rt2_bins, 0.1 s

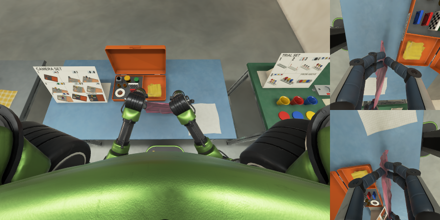R 400 -73 229, 10 -1 -99, -99 9 -10, 0, tips 0 -7 142, 12 7 145, -12 6 145. L 415 134 230, 10 -1 -99, 99 5 10, 0, tips 0 7 143, 12 -7 145, -12 -7 145. Base. Head 0 69. Camera 88 0 953, 36 0 -93, 0 -100 0

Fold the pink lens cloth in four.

0 132 127 127 128 128 128 255 128 128 128 128 128 128 128 128 128 133 128 127 126 125 128 255 128 128 128 128 128 128 128 128 128 128 128 128 128 128
